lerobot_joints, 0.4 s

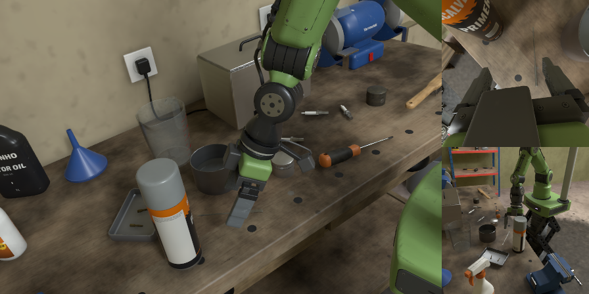R joints -22 41 -7 125 -18 -9 -26, 401 184 75, 30 32 -90, 70 -72 -2, 91. Torso joints 299. Camera 22 515 551, 62 -53 -57, -72 -68 -15
{"j1.pos": -21.7, "j2.pos": 41.0, "j3.pos": -7.4, "j4.pos": 125.2, "j5.pos": -17.7, "j6.pos": -8.9, "j7.pos": -26.0, "grip.pos": 97, "t1.pos": 299.3}

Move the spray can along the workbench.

{"j1.pos": -7.6, "j2.pos": 48.9, "j3.pos": 3.6, "j4.pos": 137.6, "j5.pos": -43.0, "j6.pos": -44.1, "j7.pos": -59.5, "grip.pos": 100, "t1.pos": 299.3}
